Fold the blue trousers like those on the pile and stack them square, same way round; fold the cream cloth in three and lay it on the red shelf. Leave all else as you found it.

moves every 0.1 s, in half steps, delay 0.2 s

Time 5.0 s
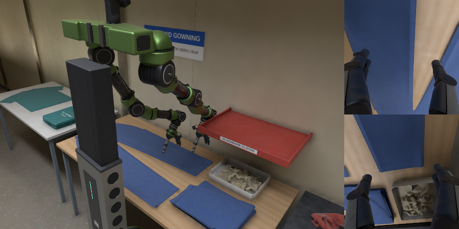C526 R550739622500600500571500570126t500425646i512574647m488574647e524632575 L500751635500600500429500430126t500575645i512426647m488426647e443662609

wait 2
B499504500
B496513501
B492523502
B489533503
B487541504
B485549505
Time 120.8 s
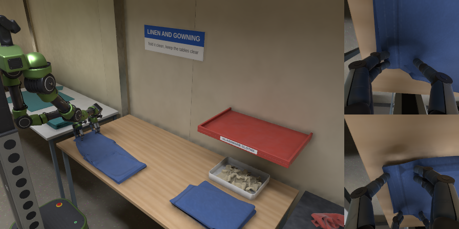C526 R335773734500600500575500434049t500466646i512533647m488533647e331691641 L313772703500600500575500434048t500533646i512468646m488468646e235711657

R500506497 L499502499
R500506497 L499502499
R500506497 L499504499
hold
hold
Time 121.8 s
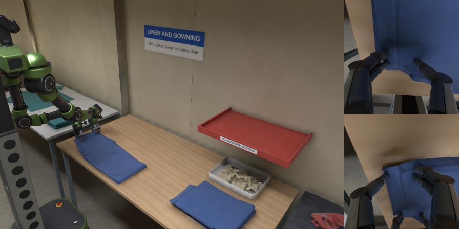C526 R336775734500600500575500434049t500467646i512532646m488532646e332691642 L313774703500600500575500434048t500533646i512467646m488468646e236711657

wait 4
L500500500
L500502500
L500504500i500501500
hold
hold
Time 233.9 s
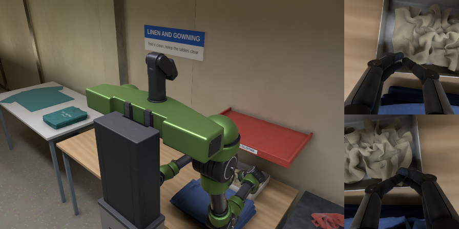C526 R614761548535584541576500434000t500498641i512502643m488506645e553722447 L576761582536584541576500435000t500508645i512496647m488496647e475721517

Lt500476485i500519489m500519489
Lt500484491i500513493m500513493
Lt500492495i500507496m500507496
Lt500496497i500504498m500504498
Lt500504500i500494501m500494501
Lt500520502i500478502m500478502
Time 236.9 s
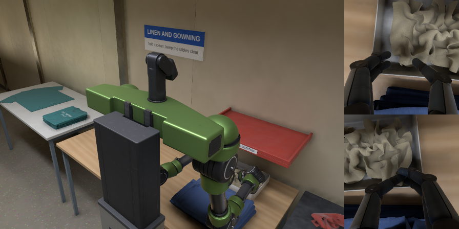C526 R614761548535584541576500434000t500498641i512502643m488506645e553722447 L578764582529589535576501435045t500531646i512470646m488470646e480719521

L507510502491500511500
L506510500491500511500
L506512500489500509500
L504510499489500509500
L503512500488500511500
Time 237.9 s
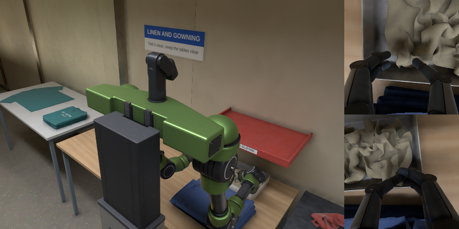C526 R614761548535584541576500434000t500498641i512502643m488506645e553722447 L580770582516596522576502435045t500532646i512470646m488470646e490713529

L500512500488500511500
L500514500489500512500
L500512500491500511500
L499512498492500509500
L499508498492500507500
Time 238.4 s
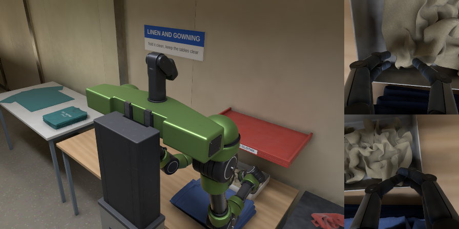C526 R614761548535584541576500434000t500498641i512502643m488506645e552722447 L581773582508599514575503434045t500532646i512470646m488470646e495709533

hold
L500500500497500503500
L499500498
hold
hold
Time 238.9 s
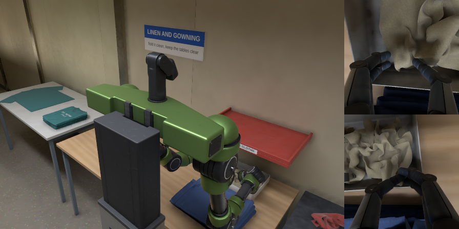C526 R614761548535584541576500434000t500498641i512502643m488506645e552722447 L581774582504599510575503434045t500532646i512470646m488470646e497707535

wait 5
L499500498
L499504498
L499506498
L497506500
L497506500
hold
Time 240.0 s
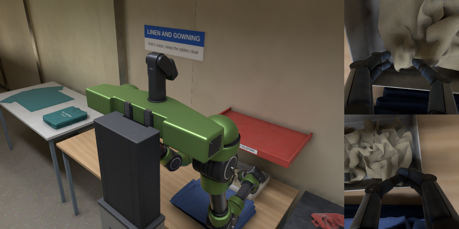C526 R614761548535584541576500434000t500498641i512502643m488506645e552722447 L581774582504599510575503434044t500531646i512470646m488470646e498706535

hold
Lt500501500
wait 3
Lt500501500
hold
hold
Lt500496500i500505500m500505500
hold
hold
Lt500496500i500505500m500505500
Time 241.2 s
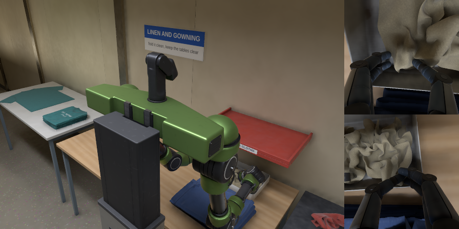C526 R614761548535584541576500434000t500498641i512502643m488506645e553722447 L581775582505599510575503434041t500530645i512473646m488473646e498706535

hold
Lt500501500i500504500m500504500
Li500505500m500505500
L496506501
Li500505500m500504500
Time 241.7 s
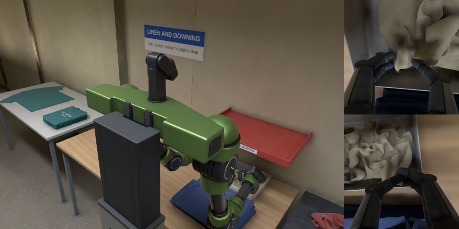C526 R614761548535584541576500434000t500498641i512502643m488506645e553722447 L581775582505599510575503434035t500530645i512478646m488479646e498706535

L497504500t500501501i500505500m500505500
Li500505500
Li500505500m500505500
Li500505500m500505500
Li500505500m500505500
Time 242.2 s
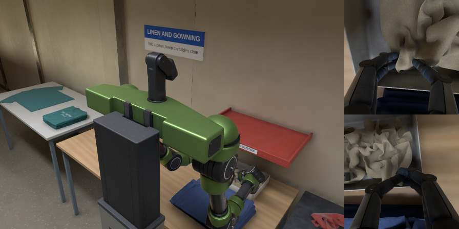C526 R614761548535584541576500434000t500498641i512502643m488506645e553722447 L581775582505599510575503434029t500531645i512485646m488484647e498706535

Li500505500m500505500
Li500505500m500505500
Li500505500m500505500
Li500505500m500506500
Li500505500m500506499
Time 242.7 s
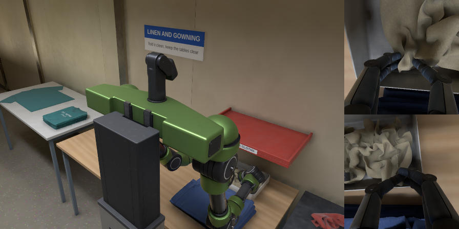C526 R614761548535584541576500434000t500498640i512502643m488506645e553722447 L581775583505599510575503434024t500532646i512492647m488489647e498706536

L499504498i500505500m500507499
Li500505500m500507499
Lm500507499
Lm500506500
Lt500489497i500508495m500508496
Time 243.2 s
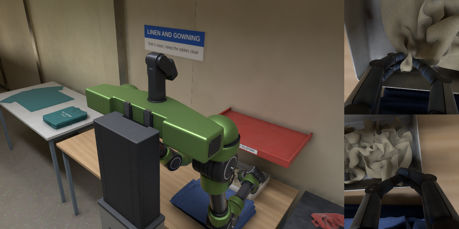C526 R614761548535584541576500434000t500498640i512502643m488506645e553722447 L581775582504599510575503434017t500531645i512499647m488496647e498706536

L497504497t500478493i500516491m500514492
Lt500470489i500521488m500519488
Li500515491m500516491
L497502500
hold
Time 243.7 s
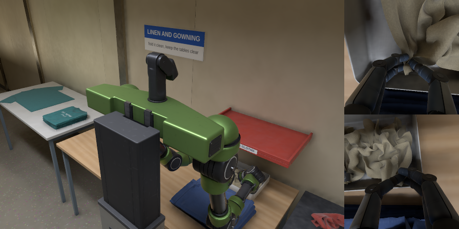C526 R614761548535584541576500434000t500498640i512502643m488506645e553722447 L581775582504599510575503434000t500520642i512506643m488506642e498706535

Lt500482493i500512493m500512494
L497504500t500479491i500514491m500513492
hold
hold
Lm500513492
hold
hold
L497504500
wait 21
L496500498503498497500
L496498498505498496500
L496492498509500492500
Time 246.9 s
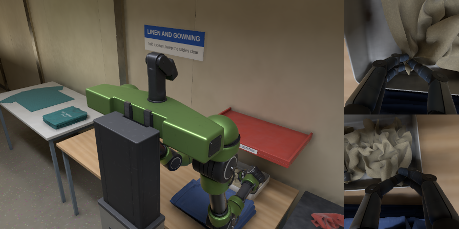C526 R614761548535584541576500434000t500498640i512502643m488506645e553722447 L581775583505599510575503434000t500520643i512506643m488506643e498706535

L496486498512500489500
L494478500515500487500t500481493i500512493m500512494
L494472500515500484500t500487496i500508496m500508497
L494470500517500483500t500494499i500504499m500503499
L494472500518500481500i500504498
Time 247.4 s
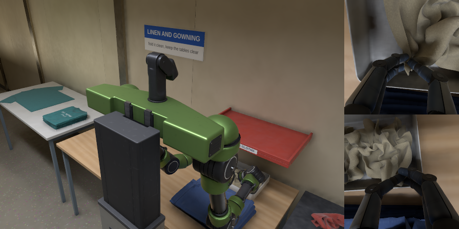C526 R614761548535584541576500434000t500498640i512502643m488506645e552722447 L580773583511598517576503435000t500520643i512506643m488506643e492711531

L490474498518500481500t500493498m500504498
L489474496518500481500
L488472495517500483500
L486472493518500484500
L485474492517502486500
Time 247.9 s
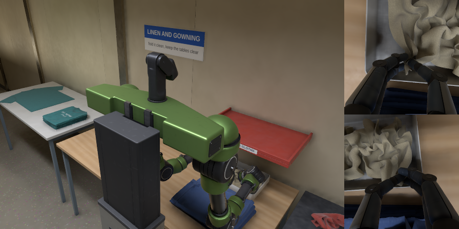C526 R614761548535584541576500434000t500498640i512502643m488506645e553722447 L579767583524593529576501435000t500520643i512506644m488505644e484717524

L485478492517502486500
L486480493512500487500
L489484496509500489500
hold
hold
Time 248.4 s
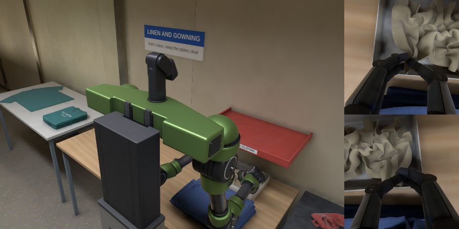C526 R614761548535584541576500434000t500498640i512502643m488506645e553722447 L577762582533586539576500435000t500520643i512505644m488505644e476721518

hold
L499498498
hold
hold
hold
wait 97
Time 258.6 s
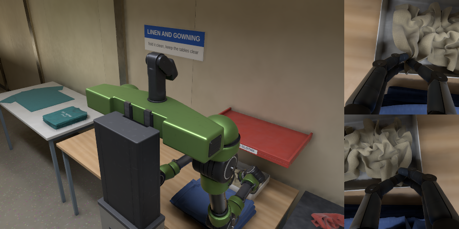C526 R614761548535584541576500434000t500498640i512502643m488506645e553722447 L576762582535585540576500435000t500520643i512505644m488505644e476721518

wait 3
L497498497
R495492494502500499500 L493492495502500499500
R492486488503500497500 L488486489505500496500
R489478481506500495500 L481476485508500493500
R486468475509500492500 L474468480509500492500
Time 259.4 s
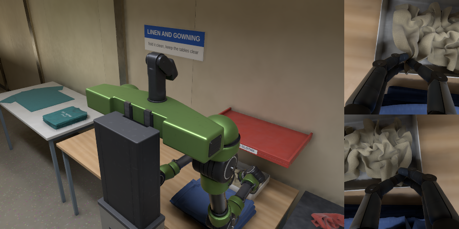C526 R614761548536584542576500434000t500498640i512502643m488506645e552722446 L576761582535585540576500435000t500520643i512505644m488505644e475721517

R482462468511500491500 L469460477511500491500
R480456465511500491500 L466454476513502491500
R478454463511500491500 L463452476513502491500
R481452463509500489500 L463450476512500489500
R481452463508500491500 L462450478511500491500
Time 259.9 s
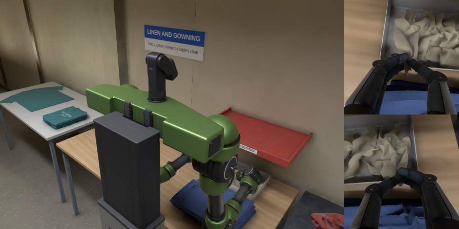C526 R611754542540579547576501435000t500499640i512502643m488506645e546724439 L571754578540579546575500434000t500520643i512505644m488505644e467724511

R481452463509500492500 L462450478509500492500
R480452462508500493500 L462450478508500493500
R481450463508500493500 L462450478508500493500
R481448463508500493500 L462450480508500493500
R483448462508500493500 L463448482508500493500
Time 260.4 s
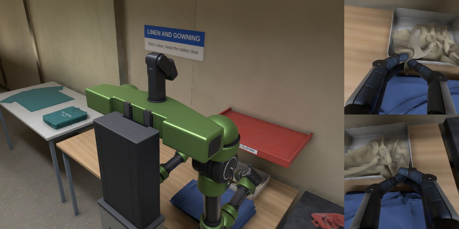C526 R607744535544573551576500435000t500499640i512502643m488506645e540725432 L563743573545573551575500434000t500520643i512505644m488505644e458725504

R484446463508500493500 L463448482508500493500
R485446465508502493500 L464446483508500493500
R485444468508502493500 L466446485508500493500
R485446468508500493500 L467446486508500493500
R485444471508500493500 L467444486508500493500
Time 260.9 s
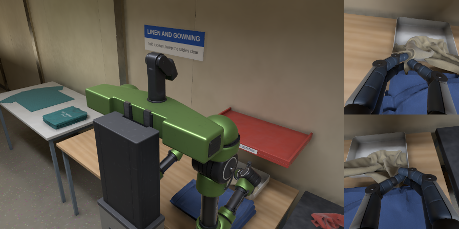C526 R604733528548568555575500434000t500499640i512502643m488506645e535726426 L556733570548568555575500434000t500520643i512505644m488505644e452726500

R488444471508500493500 L470442487506500495500
R489442472506500495500 L470442487506500495500
R490440474506500495500 L472442490506498495500
R489440475506500495500 L472442490508498493500
R490442477508500493500 L474442491508500493500
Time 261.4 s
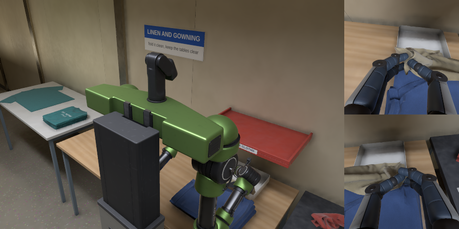C526 R602721522551563558575500434000t500499640i512502643m488506645e532725424 L550721567551563558575500434000t500520643i512505644m488505644e449725497

R492444478506500495500 L475444493506500495500
R493450480506500495500 L478448493505500496500
R494458484505500496500 L482458495506500498500
R495468488 L486468496
R496478493 L492480497
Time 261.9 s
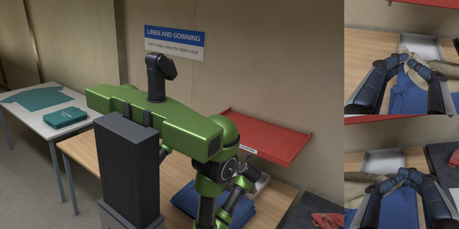C526 R600709517553558561575500434000t500499640i512502643m488506645e532725423 L545709566553559561575500434000t500520643i512505644m488505644e449725496

R499488496502500499500 L496488498502500499500
hold
hold
hold
hold
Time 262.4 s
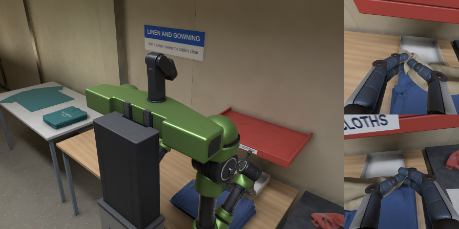C526 R600706516554557562575500434000t500499640i512502643m488506645e532725424 L544706566554557562575501434000t500520643i512505644m488505644e449725496

hold
hold
hold
hold
hold
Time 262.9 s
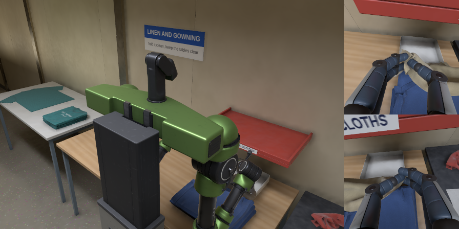C526 R600706516554557562575500434000t500499640i512502643m488506645e532725424 L544706566554557562575501434000t500520643i512505644m488505644e449725496

hold
hold
hold
hold
hold
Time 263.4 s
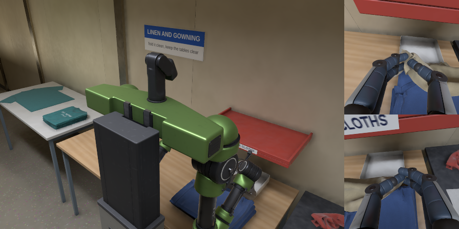C526 R600706516554557562575500434000t500499640i512502643m488506645e532725424 L544706566554557562575501434000t500520643i512505644m488505644e449725496

hold
hold
hold
hold
hold
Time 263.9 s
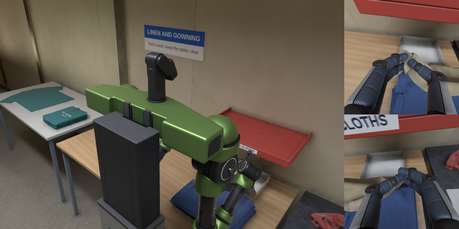C526 R600706516554557562575500434000t500499640i512502643m488506645e532725424 L544706566554557562575501434000t500520643i512505644m488505644e449725496

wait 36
R499494498 L499494498
R499484498e500484500 L499484498e500484500
R499468498e500468500 L499468498e499468498
R499454498e499452498 L497454497e499452498
R497442497e503448503 L497442497e501448502
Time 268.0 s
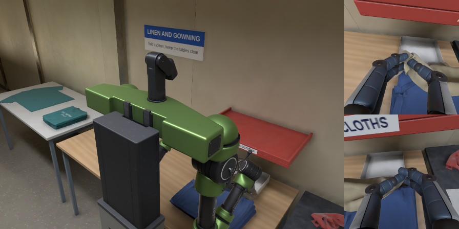C526 R600704516554557562575500434000t500499640i512502643m488506645e532724424 L544704566554557562575501434000t500520643i512505644m488505644e449724497

R497434497e508448506 L497434497e508448506
R499434498e508448506 L499436498e508448506
R499440498e504448505 L499440498e504448505
R499446498e500448500 L500446500e500448500
R497448500e500448500 L499446498e500448500
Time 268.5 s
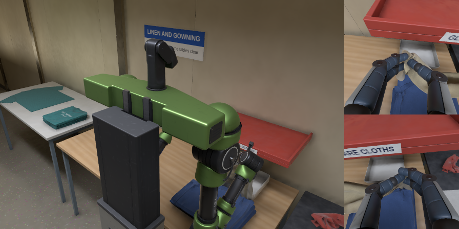C526 R600691516554557562575500434000t500499640i512502643m488506645e533713425 L543692565554557562575501434000t500520643i512505644m488505644e450713497

R499448498e499448498 L499448498e499448498
R499448498e500446500 L499446498e499446498
R499446498e500446500 L499446498e499446498
R499446498e500446500 L499446498e500446500
R499444498e501446502 L499444498e501446502
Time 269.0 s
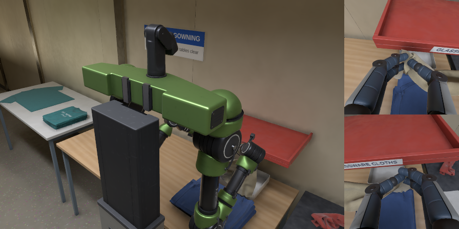C526 R600681516554557562575500434000t500499640i512502643m488506645e533702424 L544680566554557562575501434000t500520643i512505644m488505644e450702497

R499444498e500446500 L499446498e500446500
R499444498e500446500 L499444498e500446500
R497446497e500446500 L497446497e499446498
R497446497e500446500 L497446497e499446498
R497452497e497446497 L497452497e496446495
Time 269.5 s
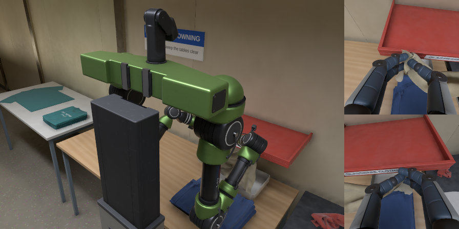C526 R600669516554557562575500434000t500499640i512502643m488506645e533690425 L544669566554557562575501434000t500520643i512505644m488505644e450690497

R499462498e493450492 L497462500e492450494
R499476498e495466494 L497476500e495466494
hold
L499496498
hold
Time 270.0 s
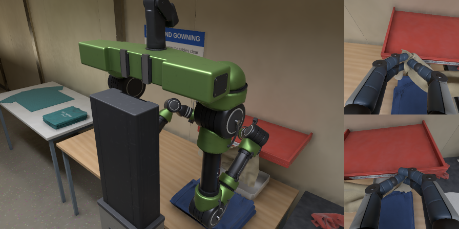C526 R600662516554557562575500434000t500499640i512502643m488506645e532682424 L543662566554557562575501434000t500520643i512505644m488505644e449682496

hold
hold
hold
hold
L497498497
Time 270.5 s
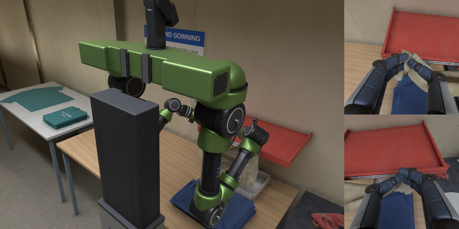C526 R600662516554557562575500434000t500499640i512502643m488506645e532682424 L544662566554557562575501434000t500520643i512505644m488505644e449682496

hold
hold
hold
hold
hold
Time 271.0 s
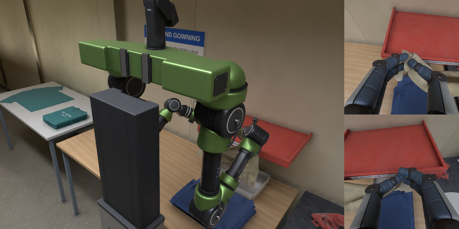C526 R600662516554557562575500434000t500499640i512502643m488506645e532682424 L544662566554557562575501434000t500520643i512505644m488505644e449682496

hold
hold
hold
hold
hold
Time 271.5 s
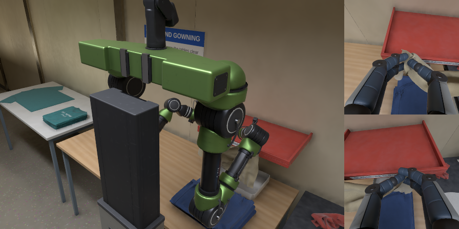C526 R600662516554557562575500434000t500499640i512502643m488506645e532682424 L544662566554557562575501434000t500520643i512505644m488505644e449682496

hold
hold
hold
hold
hold
hold
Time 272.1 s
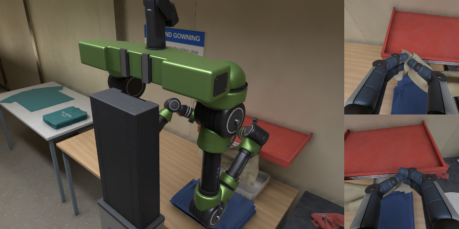C526 R600662516554557562575500434000t500499640i512502643m488506645e532682424 L544662566554557562575501434000t500520643i512505644m488505644e449682496

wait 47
B500502500
B499507500
B498514500
B497521500
B496527500
R490498504 B495534500
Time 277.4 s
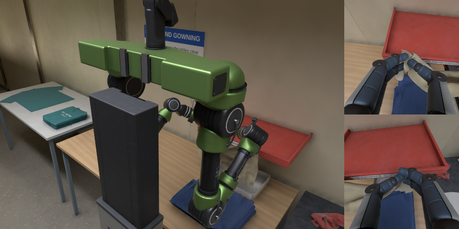C526 R598662518554557562575501434000t500499640i512502643m488506645e527682427 L541662567554557562575501434000t500520643i512505644m488505644e444682499

B494540500
B493545500
B493549499
B492554499
B491558500
